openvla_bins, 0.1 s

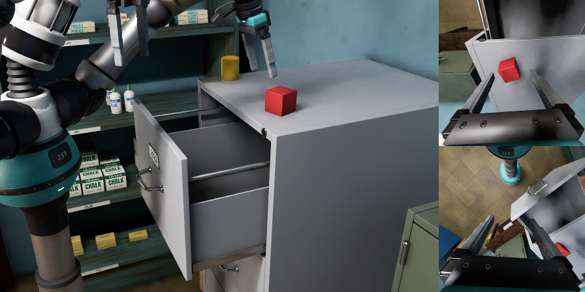R -177 -186 896, 1 91 42, 37 -39 84, 80. L 108 -192 1092, 26 84 48, -43 -35 84, 80. Camera 1837, -1 -91 -42

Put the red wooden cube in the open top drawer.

128 128 128 128 128 128 255 134 129 129 134 123 117 245
